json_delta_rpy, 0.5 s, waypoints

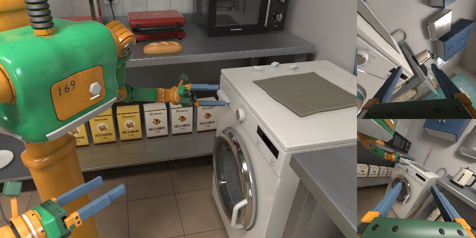R 255 -73 929, 16 98 -7, 93 -12 36, 80. L 246 446 905, 96 18 19, -8 -49 87, 80. Camera 604 -320 1346, -48 69 -54, 83 56 -1

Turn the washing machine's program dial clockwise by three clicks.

{"right": {"position": {"x": 0.1, "y": 0.1, "z": 0.0}}, "left": {"position": {"x": -15.3, "y": 39.2, "z": -65.0}, "rotation": {"roll": -28.8, "pitch": -1.3, "yaw": 18.2}}}
